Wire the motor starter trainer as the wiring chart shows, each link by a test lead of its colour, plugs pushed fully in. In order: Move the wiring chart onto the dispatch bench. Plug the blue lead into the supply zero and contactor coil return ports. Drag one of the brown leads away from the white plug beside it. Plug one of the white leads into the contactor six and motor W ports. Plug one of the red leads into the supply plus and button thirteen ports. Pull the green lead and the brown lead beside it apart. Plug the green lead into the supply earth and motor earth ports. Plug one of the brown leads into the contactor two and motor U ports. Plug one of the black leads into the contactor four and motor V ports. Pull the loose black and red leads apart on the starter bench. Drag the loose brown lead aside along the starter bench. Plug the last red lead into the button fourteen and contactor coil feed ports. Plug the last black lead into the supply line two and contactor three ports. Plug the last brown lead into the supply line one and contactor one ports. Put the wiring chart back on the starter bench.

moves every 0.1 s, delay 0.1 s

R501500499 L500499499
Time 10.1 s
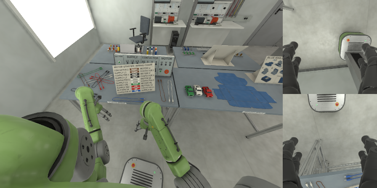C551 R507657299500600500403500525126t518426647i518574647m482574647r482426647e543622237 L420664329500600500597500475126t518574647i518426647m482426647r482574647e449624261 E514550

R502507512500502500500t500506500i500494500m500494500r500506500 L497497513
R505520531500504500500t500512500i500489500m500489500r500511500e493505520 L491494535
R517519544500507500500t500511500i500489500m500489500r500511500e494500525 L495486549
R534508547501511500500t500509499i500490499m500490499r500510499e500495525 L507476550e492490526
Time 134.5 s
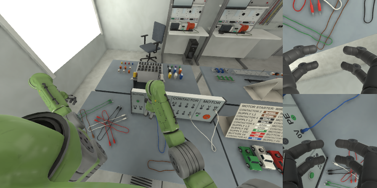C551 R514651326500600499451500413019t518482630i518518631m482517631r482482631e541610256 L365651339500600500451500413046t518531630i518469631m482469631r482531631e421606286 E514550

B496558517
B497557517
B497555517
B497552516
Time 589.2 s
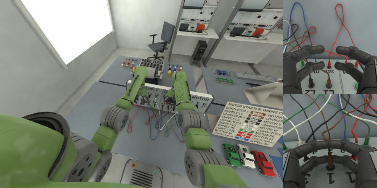C551 R557668358495598481404501529000t518493628i518504628m482511631r482489631e554607293 L493655352494598480403500525019t518518630i518482631m482483630r482518630e468600293 E514550

R502500506
hold
hold
R501499501i500490494
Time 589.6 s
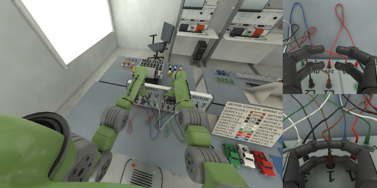C551 R558669360495598482404501529000t518493628i518504628m482511631r482489631e554606295 L493655353494598480403500525019t518518630i518482631m482483630r482518630e469600294 E514550

R501499499500500500500t500502498i500495496m500489493r500512493
R500499499t500495501i500505500m500499497r500502497
R500497499t500491502i500513502m500506499r500495499
R500489499t500491502i500514503m500506500r500494500
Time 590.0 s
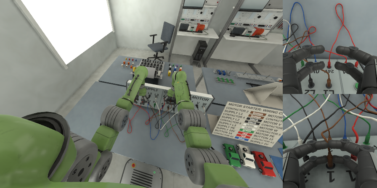C551 R558669359495598482404501529000t518491628i518505628m482512631r482488631e554606293 L493656352494598480403500525019t518518630i518482631m482483630r482518630e468600293 E514550

R499480495m500506501r500494501 L497499499
R497474482i500504501m500503501r500497501 L481499500502500500500
R498474468500501500500m500501500 L462498502503500499500
R514480458500507498500 L447498503503500499500e479512494
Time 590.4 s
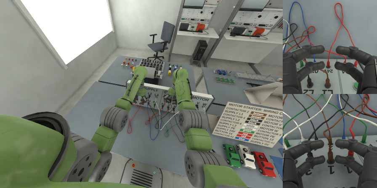C551 R557662356495598482404500529020t518482630i518518631m482518631r482482631e553604289 L490656352494598481403499526019t518518630i518482631m482483630r482518630e467601291 E514550

R533488455500513497500t500501500r500501500 L440498504503500499500
R547495457499516497500 L439499504503500499500
R550499463499516497500 L444499504503500500500
R533500477499510498500 L465500502
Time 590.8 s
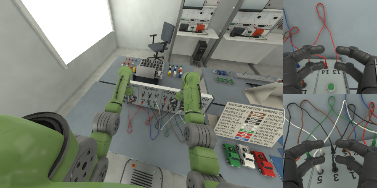C551 R569656340496599485410503543020t518482630i518518631m482518631r482482631e558607274 L467655355497599485403501525019t518518630i518482631m482483630r482518630e458606289 E514550

R513500491499504499500 L487500500501500501500
R502500498
hold
Rr500499500
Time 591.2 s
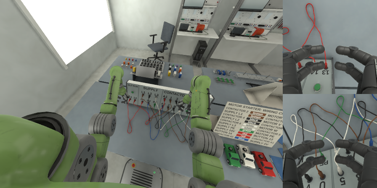C551 R577657334496599485414504552019t518483630i518518631m482518631r482483631e559607270 L457655356497599487403500525019t518518630i518482631m482483630r482518630e454607288 E514550

Rt500493506i500506506m500506506r500493506
Rt500478514i500523515m500523515r500476515
Rt500458516i500543516m500543516r500457516 L501499499
Rt500455509i500547508m500547508r500453508
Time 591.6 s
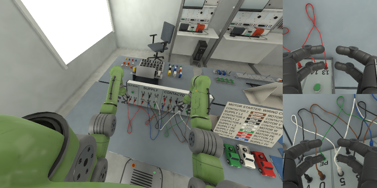C551 R577657334496599485414505552037t518474638i518526638m482526638r482474639e560607270 L457655355496599487403500525019t518518630i518482631m482483630r482518630e455607288 E514550

Rt500468502m500532501
Rt500485498i500515498m500515498r500485498
hold
hold
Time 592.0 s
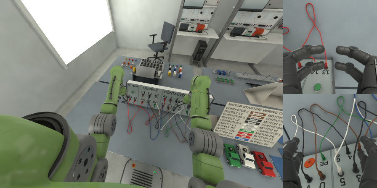C551 R577657334496599484414505552126t518427647i518572647m482573647r482427647e560607270 L458655356496599487403500525019t518518630i518482631m482483630r482518630e455607288 E514550

R521499483501507499500t501505500i500497500m500498500r500503500 L475499499502500499500
R543499467501514498500t501511500i500491500m500492500r500509500 L450499498503500499500
R553498459502517497500t500512500i500488500m500488500r500511500 L438498494504500499500
R554497459502517497500t500509500i500489500m500489500r500511500e514498477 L439498490504500500500e481514494
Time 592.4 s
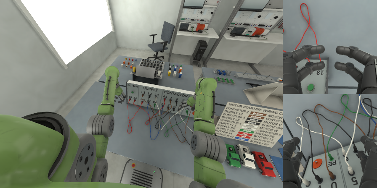C551 R586657328496599486420505560121t519433647i518569647m482570647r482431647e562608264 L448656355498599489403501525019t518518630i518482631m482483630r482518630e451608286 E514550

R554498460501518497500t500506500i500489500m500489500r500511500 L439498487504500500500
R553499461500518497500t500504500i500489500m500489500r500511500 L441499485504500500500
R554499462501518497500t500504500i500489500m500489500r500511500 L442499481503500500500
R554499461501517497500t500506500i500489500m500489500r500511500 L444499476503500500500
